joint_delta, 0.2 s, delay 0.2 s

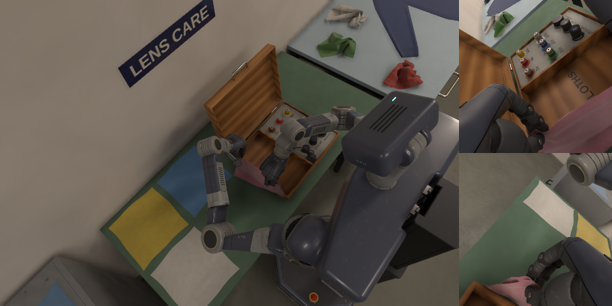R joints 32 48 -76 116 66 -82 -18, 320 24 133, -1 0 -100, 1 100 0, 0, tips 16 40 122, 24 54 124, 6 53 123, -10 43 56, -22 42 51. L joints 24 61 -63 77 82 -82 -48, 501 23 133, 0 0 -100, 0 100 0, 0, tips 13 -41 123, 24 -50 126, 6 -61 124, -10 -43 56, -22 -42 51. Torso joints 576. Base. Camera 58 409 1224, 39 -30 -87, -75 -66 -11

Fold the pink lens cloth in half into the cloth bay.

R584488472520521492450500t500502499i500499499m500499500r500500500l500500500 L459507487480495532521500t502494499i498506498m500501499r500500500l501500500 T499
